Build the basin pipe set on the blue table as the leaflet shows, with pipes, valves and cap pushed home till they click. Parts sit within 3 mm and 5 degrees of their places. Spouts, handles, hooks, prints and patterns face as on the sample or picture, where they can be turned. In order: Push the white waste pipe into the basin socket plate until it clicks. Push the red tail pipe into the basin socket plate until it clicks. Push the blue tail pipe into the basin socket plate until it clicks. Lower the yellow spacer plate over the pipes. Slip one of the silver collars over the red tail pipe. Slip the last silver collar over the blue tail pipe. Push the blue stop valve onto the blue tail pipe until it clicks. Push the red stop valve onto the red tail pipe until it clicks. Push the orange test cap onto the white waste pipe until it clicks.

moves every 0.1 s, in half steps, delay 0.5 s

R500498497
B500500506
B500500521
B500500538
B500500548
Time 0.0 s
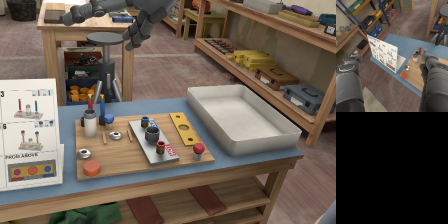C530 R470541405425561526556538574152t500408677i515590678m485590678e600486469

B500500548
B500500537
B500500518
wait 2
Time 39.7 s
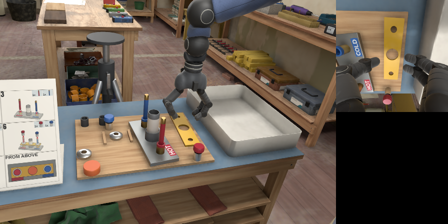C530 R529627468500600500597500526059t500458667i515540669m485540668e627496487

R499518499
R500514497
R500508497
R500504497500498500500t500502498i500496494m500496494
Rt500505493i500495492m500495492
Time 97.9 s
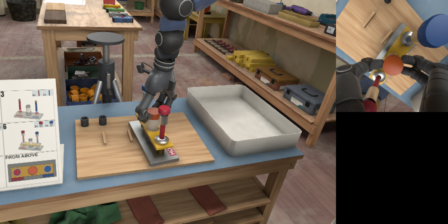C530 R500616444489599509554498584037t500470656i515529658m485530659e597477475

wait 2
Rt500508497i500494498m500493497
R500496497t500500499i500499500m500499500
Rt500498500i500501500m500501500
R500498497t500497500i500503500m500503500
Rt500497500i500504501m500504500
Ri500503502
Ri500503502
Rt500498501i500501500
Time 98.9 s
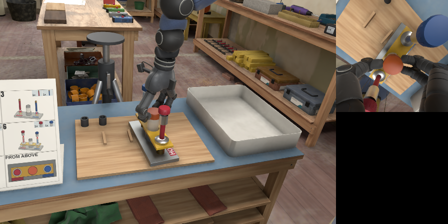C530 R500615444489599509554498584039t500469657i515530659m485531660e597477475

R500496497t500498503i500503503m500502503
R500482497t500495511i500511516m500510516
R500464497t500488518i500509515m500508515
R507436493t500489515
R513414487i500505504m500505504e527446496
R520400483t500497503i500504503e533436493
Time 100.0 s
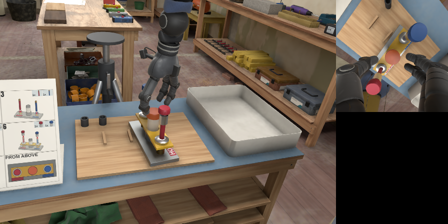C530 R502599443489599510554498584074t500451677i515548677m485547677e602466474

R506476492
hold
hold
hold
hold
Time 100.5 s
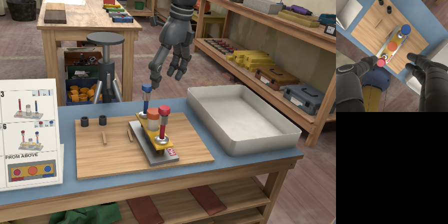C530 R508577439489599509554498584076t500450677i515548678m485549678e610452472

hold
hold
hold
hold
hold
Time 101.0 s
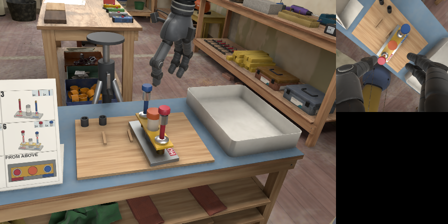C530 R508576439489599509554498584076t500450677i515548678m485548678e611452472

hold
hold
hold
hold
hold
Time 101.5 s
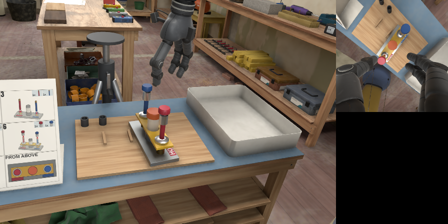C530 R508576439489599509554498584076t500450677i515548678m485548678e610452472

done
